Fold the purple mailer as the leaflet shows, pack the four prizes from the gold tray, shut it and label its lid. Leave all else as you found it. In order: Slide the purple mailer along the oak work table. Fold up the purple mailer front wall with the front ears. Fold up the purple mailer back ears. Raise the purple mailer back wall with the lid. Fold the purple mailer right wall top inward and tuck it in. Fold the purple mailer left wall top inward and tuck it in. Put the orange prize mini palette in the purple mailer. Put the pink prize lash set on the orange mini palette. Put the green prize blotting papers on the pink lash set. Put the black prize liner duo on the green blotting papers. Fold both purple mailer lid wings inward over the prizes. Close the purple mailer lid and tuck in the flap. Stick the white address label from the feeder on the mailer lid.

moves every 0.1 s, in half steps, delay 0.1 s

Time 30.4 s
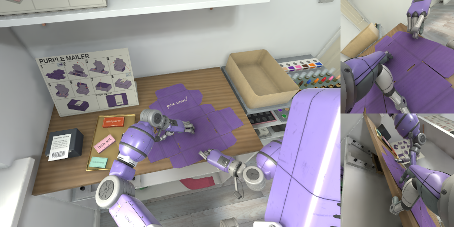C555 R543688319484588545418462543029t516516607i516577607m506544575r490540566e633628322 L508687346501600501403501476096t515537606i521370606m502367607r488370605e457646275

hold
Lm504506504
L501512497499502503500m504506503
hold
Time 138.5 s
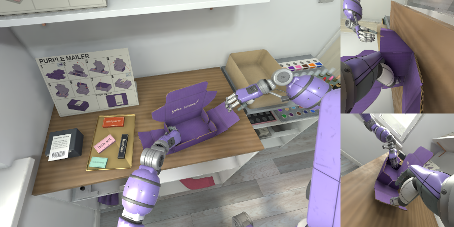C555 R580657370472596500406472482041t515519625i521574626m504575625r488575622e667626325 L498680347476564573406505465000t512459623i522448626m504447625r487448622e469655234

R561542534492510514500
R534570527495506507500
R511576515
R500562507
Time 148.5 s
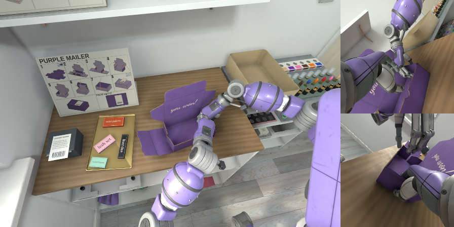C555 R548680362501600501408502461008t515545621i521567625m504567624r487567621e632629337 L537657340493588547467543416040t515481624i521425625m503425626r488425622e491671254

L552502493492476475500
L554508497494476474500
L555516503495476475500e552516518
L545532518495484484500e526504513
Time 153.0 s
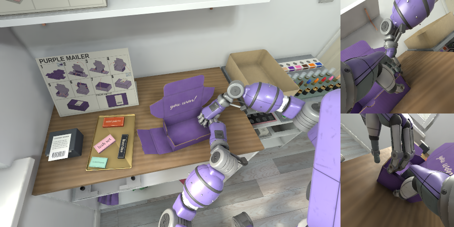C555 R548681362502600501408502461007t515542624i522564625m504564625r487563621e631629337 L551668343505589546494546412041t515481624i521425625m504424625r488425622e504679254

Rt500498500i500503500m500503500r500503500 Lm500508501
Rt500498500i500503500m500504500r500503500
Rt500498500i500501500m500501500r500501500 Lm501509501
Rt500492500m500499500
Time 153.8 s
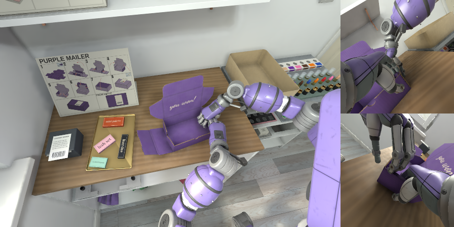C555 R548681362502600501408502461020t514530624i522566625m504565625r487565622e631629337 L551668343504588546494547412041t515481624i521425625m504424625r488425622e504679254

hold
hold
hold
R500504504
Lm500510501
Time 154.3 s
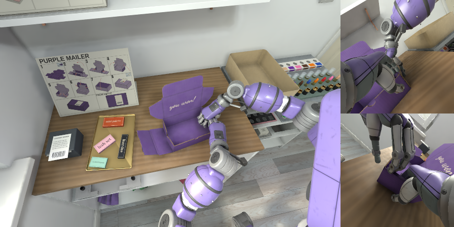C555 R548681362502600501408502461021t515529624i522565626m504565625r487565622e631629337 L551668343504588546494547412041t515481624i521425625m504425625r488425622e504679254

hold
hold
hold
L495496496492504498500m501510501
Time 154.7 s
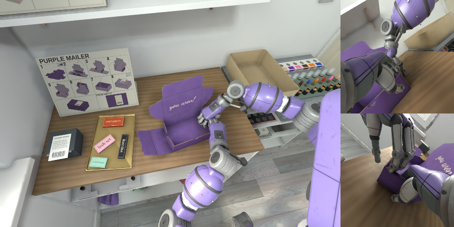C555 R548681362502600501408502461021t515529624i522565626m504565625r487565622e631629337 L551668343504588546494547412041t515481624i521425625m503425625r488425622e504679254

L485458490495510499500
Ri499500500 L456438488497518499500m501505499
L430440483496526500500m500494499
L409452483494530501500m500492499
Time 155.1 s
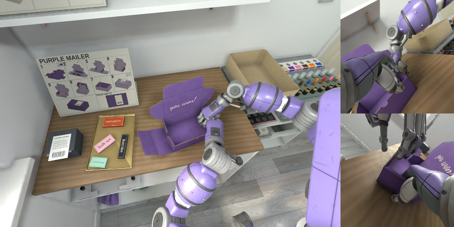C555 R548681362502600500408502461021t515529624i521565626m504565625r487565622e631629337 L543658340510590543483544412037t515481624i521425625m505432626r488425622e494672255

L404462486493532504500
R497504499 L403470485495530503500
R494506497500502500500 L404474482496528500500
R493508495 L403480480496524500500
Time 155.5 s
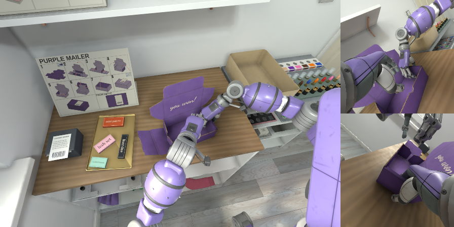C555 R547682362501600500408502462021t515529624i521565626m504565625r487565622e631630337 L522651336517591537463540416040t515481624i521425625m504426625r488425622e477660246

R493510495500502500500 L402486478497522499500
R495514499500502500500 L401490477498520501500
R497520499i501502501 L404494477498520501500
R500520500i501504501 L402494478498520501500
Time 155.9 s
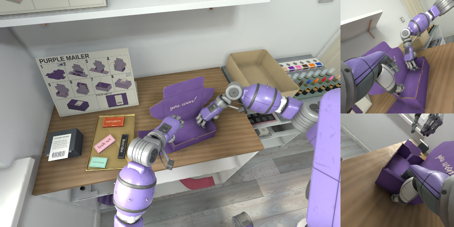C555 R546682361501600500407501463019t515529624i521561624m504564624r487565622e630630337 L504648332521592533452539422040t515481624i521425625m504426625r488425622e470655239

R503520501i501506501m500501501 L400494479498520501500
Ri500507502 L403492480498518501500
Ri500508503m500502502 L403494480498518501500
Ri500509503 L404506482498520501500
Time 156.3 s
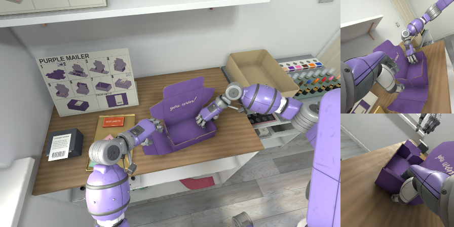C555 R546682361500600501407500463018t515529624i521560624m504564624r487565622e630630337 L480646326526592529440539430040t515481624i521425625m504426625r488425622e466648236

Ri500510503 L402522483498520501500
Ri500511503m501502502 L410542488497518502500
L421560491498516504500
Ri500512503m501502502 L438578497499516503500
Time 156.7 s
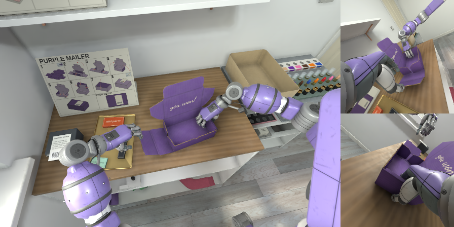C555 R546682361500600500407500463019t515529624i521562625m504564625r487565622e631630337 L461654322530592524430538439040t515481624i521425625m504426625r488425622e466643242

Ri500511502 L456586500498512501500
Ri500510502m500503502 L482582506497506502500
Rm499503501 L504566507
L508538507
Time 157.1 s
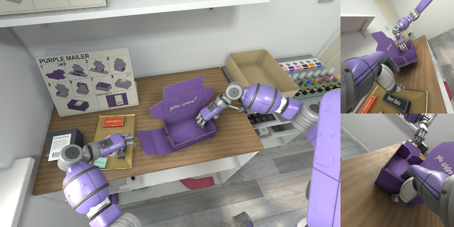C555 R546682362500600500407500463021t515529624i521566626m505564626r487565622e631630337 L456670322531593522427537443040t515481624i521425625m504426625r488425622e468645247

Ri501507501 L502512503
hold
L499502503500500500500
Ri501506501
L501502502
Ri501505502 L512502505
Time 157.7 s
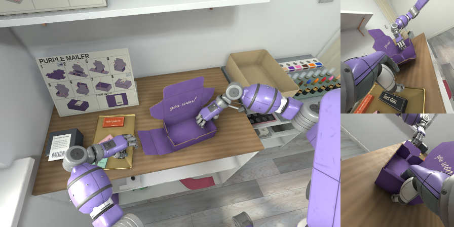C555 R546682362500600500407500463022t515529624i521567625m504565626r487565622e631630337 L457672322530593522427537443040t515481624i521425625m504426625r488425622e468645247

L524502509
L526492513498502501500
Ri500505501m500503500 L524482514497504499500
Ri500504501 L524472514496506500500
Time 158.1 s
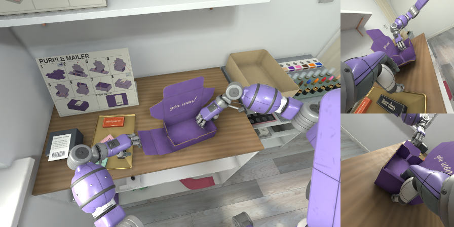C555 R546682362499600500407500463022t515529624i521566626m504565626r487565622e630630337 L461670324530593521426536444040t515481624i521426625m504426625r488425622e469647247

Rm500502500 L530470515495506499500
L536470518493508500500i500498501m499499500
L541474522493510500500
Rm500499500 L544478523493510500500
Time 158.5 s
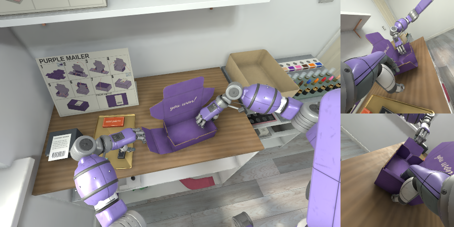C555 R546682362500600500407500463022t515529624i521565626m504567626r487565622e630630337 L468663327531594515423535446039t515481624i521426625m504427625r488425622e470645252

Ri501504501 L548484523493508500500i500498500
L552488525495508503500m500498501e507494519
Rm500499500 L556488528498510508500i500499500
Rm500499500 L556488528499508510500i500501500m501498501
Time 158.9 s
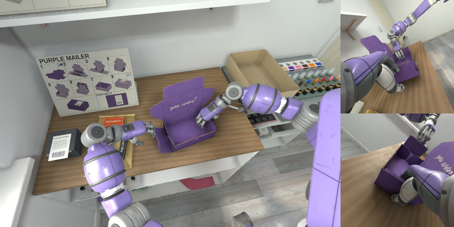C555 R546682362499600500407500463022t515529624i521565625m504566625r487565622e630630337 L478659332531595510419532450041t515481624i521424626m504426625r488425622e472643256

Ri500503501m500498500 L558490529499508510500
L557496527497512515500
L557500527494514522500
L557508527494512525500
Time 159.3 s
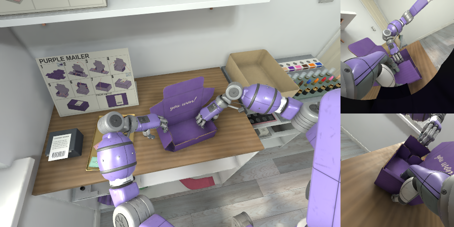C555 R546682361500600500407500463021t515529624i521565625m504565625r487565622e630630337 L489657336524597507414524455041t515481624i521426626m504425626r488425622e474643261

L552516525492510526500
L540520521489508525500
L527522514489508525500i500499500
L516526512491506521500m499500500
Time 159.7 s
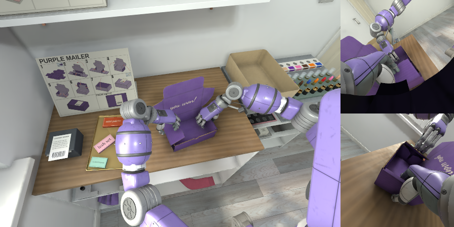C555 R546682361499600500407500463021t515529624i521565625m504564625r487565622e630630337 L500660341503600498407502462041t515481624i521426626m504425626r488425622e480640270

L508524507495502515500
Ri501502501 L505516504
Lm500499500
hold
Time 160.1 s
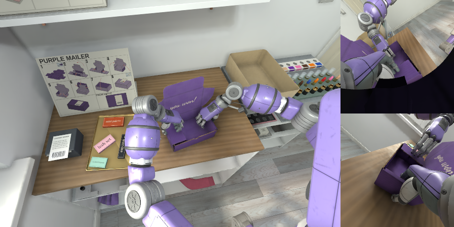C555 R546682361499600500407500463021t515529624i521565625m504564625r487565622e630630337 L501664342494600495407493464040t515481624i521425626m504426625r488425622e481640271

hold
Ri500502501
Rm500501499 L497508502
Rm500501500 L493518504i500501500
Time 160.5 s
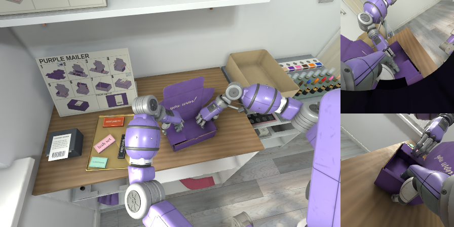C555 R546682361499600500407500463021t515529624i521565625m504564625r487565622e630630337 L501664342494600495407493464041t515481624i521425626m504426625r488425622e481640271

L494528506
Ri500500501 L499532505
Rt500505499i500497499m500499499 L502532503
Rt501510498i500494498m500497499 L502532503m500499501
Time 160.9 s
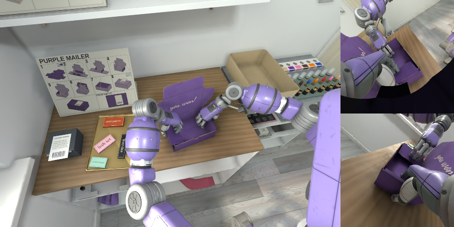C555 R546682361499600500407499463021t515529624i521565625m504565625r487565622e630630337 L501670343494600495407493464041t515481624i521426625m504425625r488425622e482642271

Rt501511497i500493498m500497499r500494500 L502534503i500499500
Rt501511497 L501530502
L498522501
Rt501509498 L498512501
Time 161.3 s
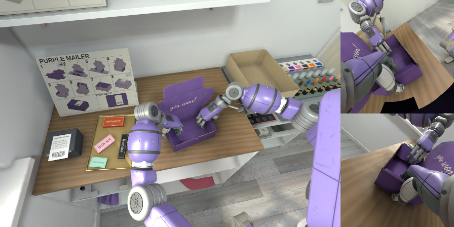C555 R546682361499600500407499463018t515531624i521565625m504562624r487560622e630630337 L501675343494600495407493464042t515481624i521425625m504424626r488425622e482645270

Rt501508498 Lm500501500
Rt500507498i500493499 Li500501500
Rt500506498i500494499m500501500
Rt500503499i500496499 L498504501t500496501r500505500
L496508500
